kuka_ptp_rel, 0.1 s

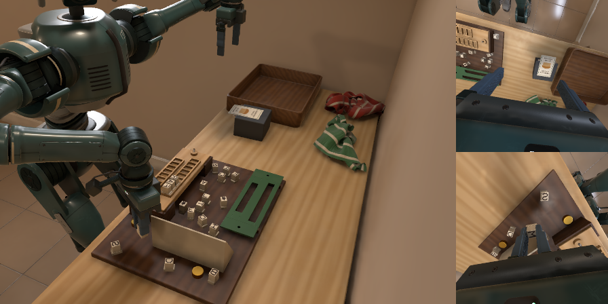R joints 110 67 -119 114 -87 78 165, 406 -312 106, 1 0 -100, -87 50 0, 17. L joints 122 63 -87 113 -63 112 -124, 356 278 335, 0 0 -100, 0 100 0, 110. Torso joints 361. Base. Camera 781 -811 715, -29 78 -55, 92 38 6

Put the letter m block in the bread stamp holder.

R: PTP_REL {A1 1.24, A2 -0.64, A3 1.67, A4 0.60, A5 1.69, A6 1.97, A7 -6.15}
R: GRIP(0.0)
